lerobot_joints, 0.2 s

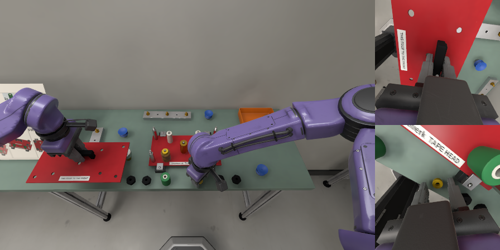R joints 104 24 58 119 -71 -72 66, 363 -45 27, 0 0 -100, 71 -70 0, 40. L joints 139 85 43 127 59 108 -84, 392 340 152, 0 0 -100, 100 1 0, 20. Torso joints 789. Base. Head 0 52. Camera 126 1 638, 62 0 -78, 0 -100 0
{"right_j1.pos": 104.5, "right_j2.pos": 23.6, "right_j3.pos": 58.2, "right_j4.pos": 119.0, "right_j5.pos": -70.7, "right_j6.pos": -71.8, "right_j7.pos": 66.1, "right_grip.pos": 43, "left_j1.pos": 138.9, "left_j2.pos": 84.8, "left_j3.pos": 42.8, "left_j4.pos": 126.9, "left_j5.pos": 59.4, "left_j6.pos": 108.0, "left_j7.pos": -83.9, "left_grip.pos": 21, "t1.pos": 788.6, "forward.pos": 0.0, "left.pos": 0.0, "turn_left.pos": 0.0, "pan.pos": 0.0, "tilt.pos": 51.6}

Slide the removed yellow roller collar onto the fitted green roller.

{"right_j1.pos": 103.1, "right_j2.pos": 23.2, "right_j3.pos": 57.2, "right_j4.pos": 118.4, "right_j5.pos": -72.8, "right_j6.pos": -70.6, "right_j7.pos": 66.2, "right_grip.pos": 43, "left_j1.pos": 139.1, "left_j2.pos": 84.6, "left_j3.pos": 42.9, "left_j4.pos": 126.9, "left_j5.pos": 59.5, "left_j6.pos": 108.4, "left_j7.pos": -83.9, "left_grip.pos": 0, "t1.pos": 788.8, "forward.pos": 0.0, "left.pos": 0.0, "turn_left.pos": 0.0, "pan.pos": -0.2, "tilt.pos": 51.6}
